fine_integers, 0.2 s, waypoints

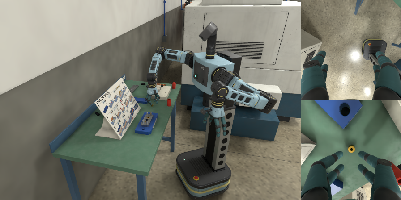R 420 -196 907, -1 6 -100, -98 -19 0, 35, tips 19 -25 131, 19 25 131, -19 25 131, -19 -25 131. L 299 481 1081, 0 0 -100, 0 -100 0, 112, tips 19 66 131, 19 -66 131, -19 -66 131, -19 66 131. Base. Camera 882 1248 1738, -26 -84 -47, -95 31 -3
42005,-19632,90735,-23930,19683,696,3462,1873,-2534,13107,1857,2548,13128,-1857,2475,13069,-1857,-2523,13137,29901,48084,108071,31413,-2,-33,11170,1859,6608,13105,1857,-6608,13104,-1857,-6607,13105,-1857,6610,13104,0,0,0

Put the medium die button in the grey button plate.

41934,-19696,90638,-23947,19707,680,3446,1873,-2601,13104,1857,2615,13122,-1857,2491,13062,-1857,-2570,13106,29912,48112,108057,31412,-4,-42,11170,1859,6610,13104,1857,-6608,13104,-1857,-6608,13104,-1857,6614,13101,17,0,-1
